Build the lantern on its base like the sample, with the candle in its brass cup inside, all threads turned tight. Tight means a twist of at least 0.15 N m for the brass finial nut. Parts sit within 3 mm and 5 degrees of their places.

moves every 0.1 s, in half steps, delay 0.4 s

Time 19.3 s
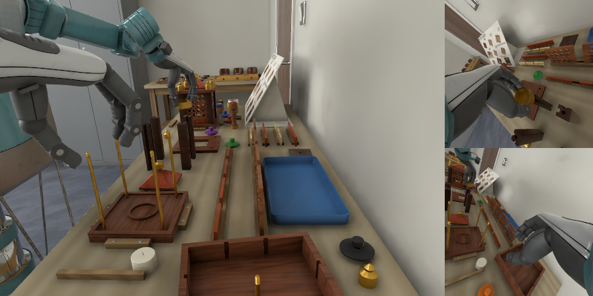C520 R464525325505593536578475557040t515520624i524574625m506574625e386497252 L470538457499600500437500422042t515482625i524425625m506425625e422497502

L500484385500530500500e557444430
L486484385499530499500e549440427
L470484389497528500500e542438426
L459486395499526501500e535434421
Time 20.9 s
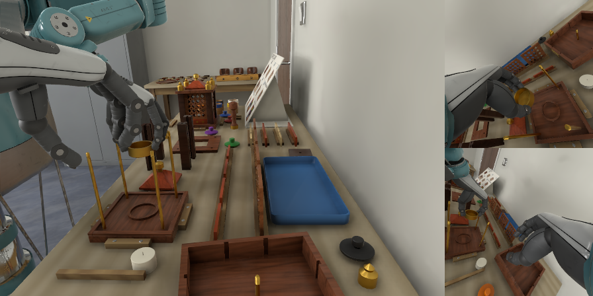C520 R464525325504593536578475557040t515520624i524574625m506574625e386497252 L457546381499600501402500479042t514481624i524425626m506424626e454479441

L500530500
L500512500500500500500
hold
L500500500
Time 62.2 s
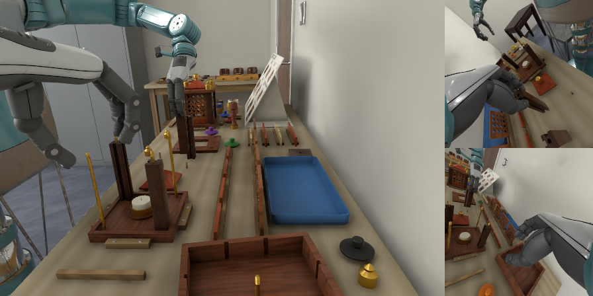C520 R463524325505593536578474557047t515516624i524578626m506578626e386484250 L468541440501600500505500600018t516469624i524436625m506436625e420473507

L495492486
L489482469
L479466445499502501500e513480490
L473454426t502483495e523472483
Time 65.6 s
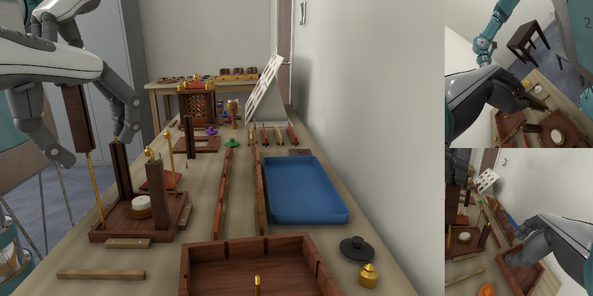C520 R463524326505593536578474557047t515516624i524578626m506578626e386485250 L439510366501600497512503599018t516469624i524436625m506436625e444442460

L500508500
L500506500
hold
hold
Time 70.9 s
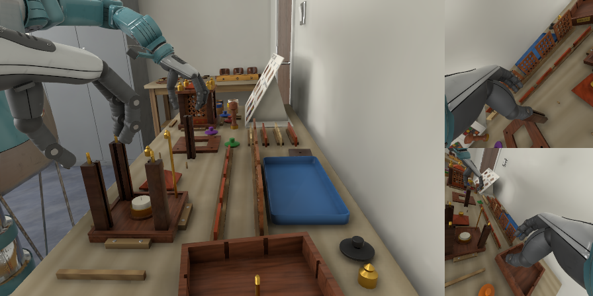C520 R463524326505593536578474557047t515516624i524578626m506578626e386485250 L471541454500600499402501518050t516486624i524421625m506420625e405473514

L500500500
hold
hold
L501520501501496501500t500494500i500505500m501505500
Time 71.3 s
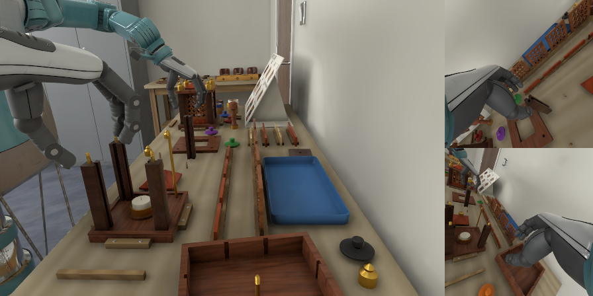C520 R463524325505593536578474557047t515516624i524578626m506578626e386485250 L470542460500600499400500510050t516486624i524421625m506420625e398475516

L503540500503492500500t500488500i500511500m501511500
L503550500503492500500t500488500i500512500m500512500
L500548500500496500500t500490500i500511500m500512500
L500534500t500492500i500504500m500505500
L500516500t499498500i500504500m500505500
Lt500502500i501500500m500501500
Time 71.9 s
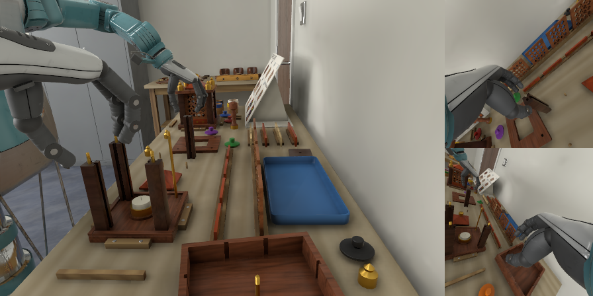C520 R463524326505593536578474557047t515516624i524578626m506578626e386485250 L470546460500600500400500507041t516481624i524425625m507425625e400476516

L500502500t500494498i499504499m500505498
Lt502484495i499508498m499508497
Lt502478493i498510497m499510496
Li499510497
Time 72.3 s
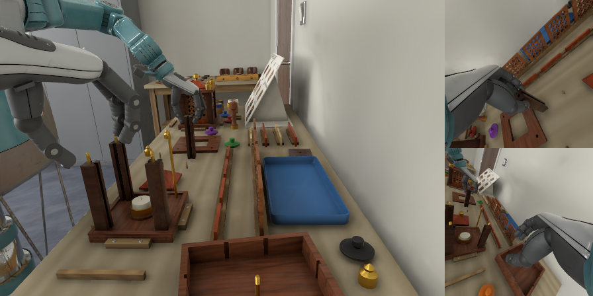C520 R463524326505593536578474557047t515516624i524578626m506578626e386485250 L470553460500600500400500505022t515472624i524434625m507435625e403477515

L500498500t502479493i499511497m500510496
hold
L500486500
L500466500
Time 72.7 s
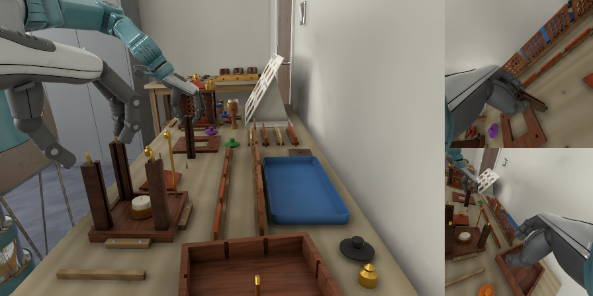C520 R463524326505593536578474557047t515516624i524578626m506578626e386485250 L470553460500600500400500505019t516471624i524436625m506437625e403477515

L500452500t501481494i498510497
L500448500t501482495i498509497m499509497
L500456500t501483495
L500474500i499508497m499508497
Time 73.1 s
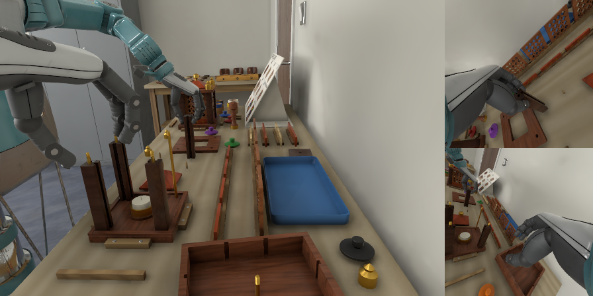C520 R463524326505593536578474557047t515516624i524578626m506578626e386485250 L470552460500600500400500505019t516470624i524437625m507437625e403477515

L500490500t501484495
Lt501485496i499507498m500507497
hold
hold
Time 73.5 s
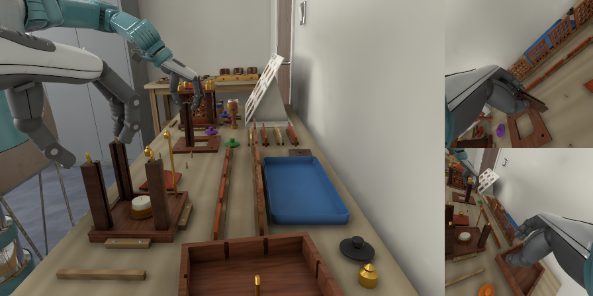C520 R463524326505593536578474557047t515516624i524578626m506578626e386485250 L470542461500600500400500505019t515471624i524437625m506437625e400476516

L500490483500510500500
L499480465500524500500
L499466439500540500500
L500454419500554500500
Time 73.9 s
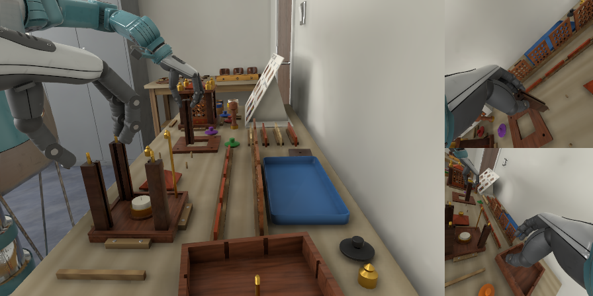C520 R463524326505593536578474557047t515516624i524578626m506578626e386485250 L470541461500600500400500505019t515471624i524437625m507437625e399475516

L498448407499564499500
Re500500500 L498446404499566499500t501486496e553466477
L498446404499566499500e558460468
L500444402500566500500
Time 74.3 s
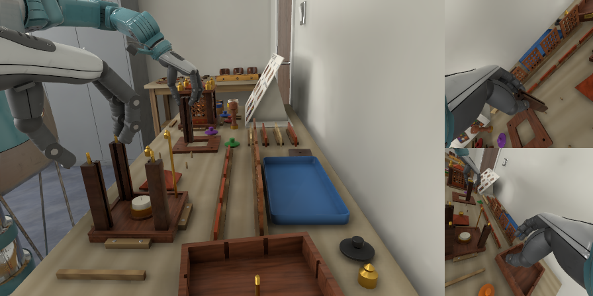C520 R463524326505593536578474557047t515516624i524578626m506578626e386485250 L470537454500600500402500521019t515471624i524437625m507437625e402474515

L500446402499566501500
L497446402497566500500
L498446404497566500500
L498446404500566500500
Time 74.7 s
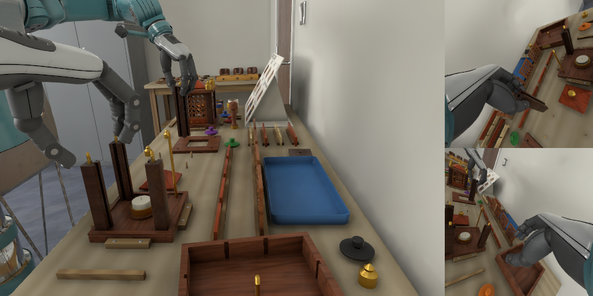C520 R463524326505593536578474557047t515516624i524578626m506578626e386485250 L470526434501600500422501562019t515471624i524437625m507437625e413468511

L498446404500566500500e570480423
L497450408497564500500e565482417
L497466425497552500500e550494431
L496488445499536499500
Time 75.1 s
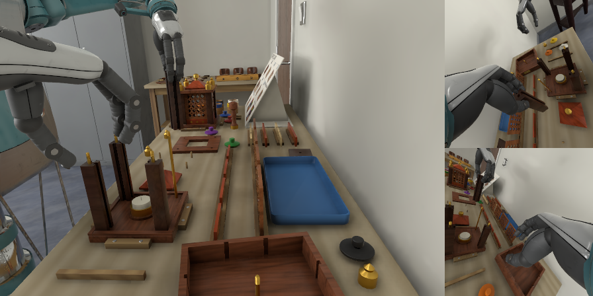C520 R463524326505593536578474557047t515516624i524578626m506578626e386485250 L470515414501600500459501591019t515471624i524437625m507437625e427461500

L499514470500520500500
L500528492
L501524501
L500512503
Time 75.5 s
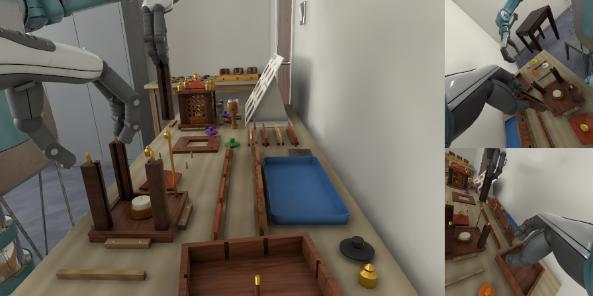C520 R463524325505593536578474557047t515516624i524578626m506578626e386484250 L469505395500600499501501600019t515471624i524437625m507437625e440457484

L500504500
hold
hold
hold
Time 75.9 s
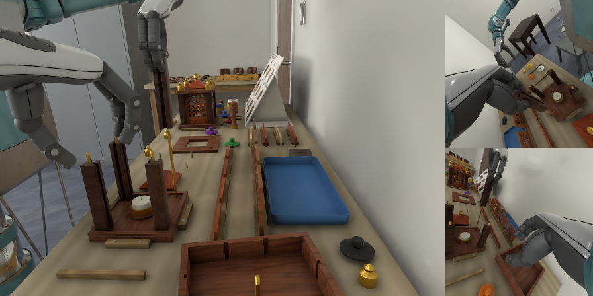C520 R463525326505593536578474557047t515516624i524578626m506578626e386484250 L469509392500600499510501599019t515471624i524437625m507437625e443460480

L500502500
L500504500500500497500
L500508500
L500508500501500499500
L500508500
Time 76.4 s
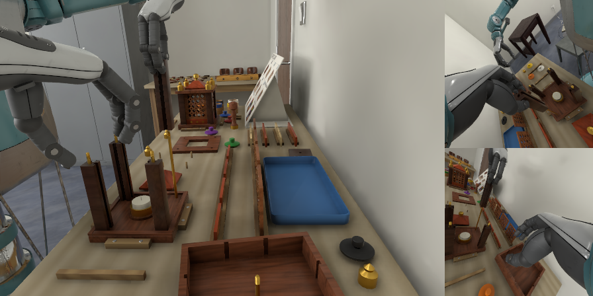C520 R463524326505593536578474557047t515516624i524578626m506578626e386484250 L469509392500600499510501599019t515471624i524437625m507437625e443461480

L501508499
L500508500
L500508500
L500506500
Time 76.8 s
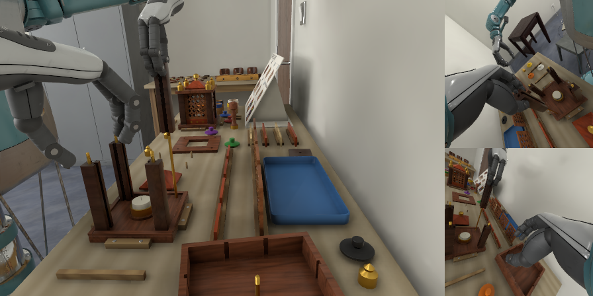C520 R463524326505593536578474557047t515516624i524578626m506578626e386484250 L469511392501600499510500599019t515471624i524437625m507437625e443461480

hold
hold
hold
L500520500
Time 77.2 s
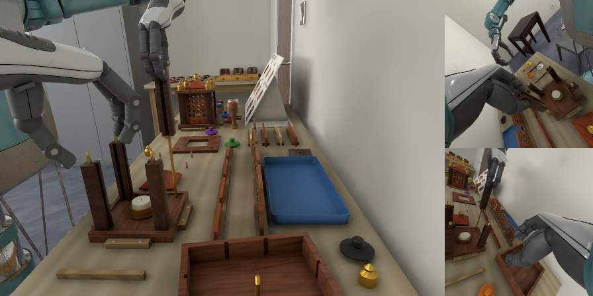C520 R463524326505593536578474557047t515516624i524578626m506578626e386484250 L469513392501600500510500599019t515471624i524437625m507437625e444462480

L500542500t502486496
L500564500e506524497
L500574500e506528497
L499578499e506532497
L499578499e507536493
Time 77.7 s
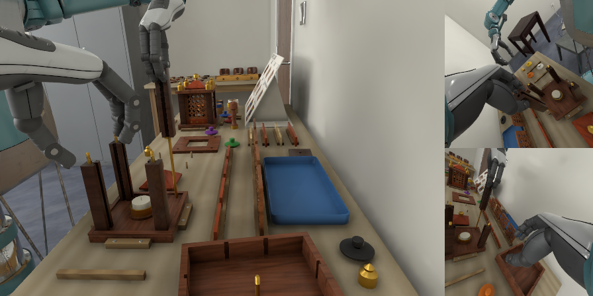C520 R463524325505593536578474557047t515516624i524578626m506578626e386484250 L469514392501600500510500599019t515471624i524437625m507437625e444463480

L500580500e506538494
L500578500e506538492
L500568500
L500556500500500500500
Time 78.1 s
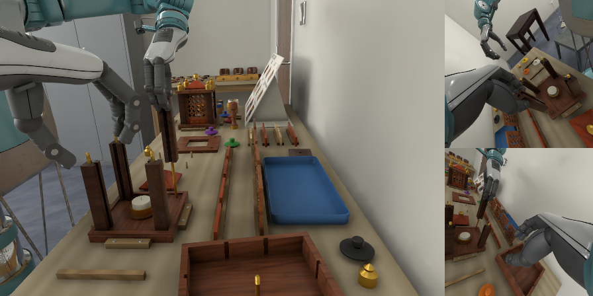C520 R463524326505593536578474557047t515516624i524578626m506578626e386485250 L469529391501600499510500599019t516471624i524437625m507437625e445469479

L500534500
L500516500
hold
hold
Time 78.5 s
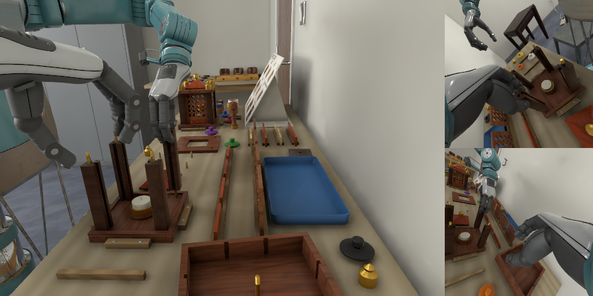C520 R463524326505593536578474557047t515516624i524578626m506578626e386485250 L469545391501600500510500599019t516471624i524437625m507437625e446476478

Lt501485495
L500502500
hold
Lt500492498i500504499m499503499
